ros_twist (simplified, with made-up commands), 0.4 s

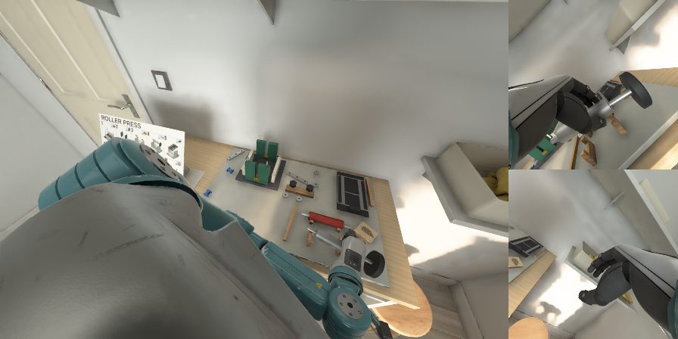R 450 -291 1182, 43 20 -88, 80 37 47, 40, tips 15 19 124, 24 74 126, 6 74 125. L 395 29 983, 46 19 -87, -80 -32 -50, 25, tips 15 -25 125, 25 -65 126, 7 -66 125. Base. Head 51 47. Camera 80 62 1502, 42 53 -73, 78 -62 0

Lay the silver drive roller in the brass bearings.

right_twist: {linear: {x: 0.000, y: 0.000, z: 0.000}, angular: {x: 0.00, y: 0.00, z: 0.00}}
right_gripper: {position: 0.040}
right_thumb: {thumb_x: 0.000, thumb_y: 0.000, thumb_z: 0.000}
right_index: {index_x: 0.000, index_y: 0.000, index_z: 0.000}
right_middle: {middle_x: 0.000, middle_y: 0.000, middle_z: 0.000}
left_twist: {linear: {x: 0.016, y: 0.034, z: 0.081}, angular: {x: -0.02, y: 0.03, z: -0.11}}
left_gripper: {position: 0.010}
left_thumb: {thumb_x: 0.000, thumb_y: 0.000, thumb_z: 0.000}
left_index: {index_x: 0.000, index_y: 0.000, index_z: 0.000}
left_middle: {middle_x: 0.000, middle_y: 0.000, middle_z: 0.000}
cmd_vel: {linear: {x: 0.000, y: 0.000}, angular: {z: 0.000}}
head: {pan: 0.00, tilt: 0.00}
